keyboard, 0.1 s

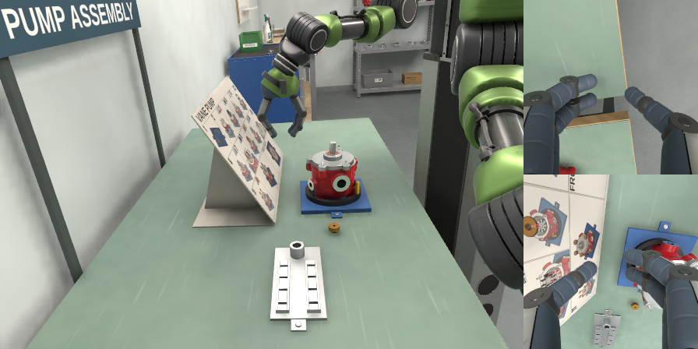R 26 307 929, 0 100 0, 99 0 15, 30, tips 0 -24 146, 12 23 147, -12 23 146. L 268 411 239, 0 100 0, 94 0 -33, 30, tips 0 24 146, 12 -23 146, -12 -22 146. Base. Camera 1319, -4 41 91, 100 9 0

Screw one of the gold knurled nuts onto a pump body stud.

B -1 0 -0.2
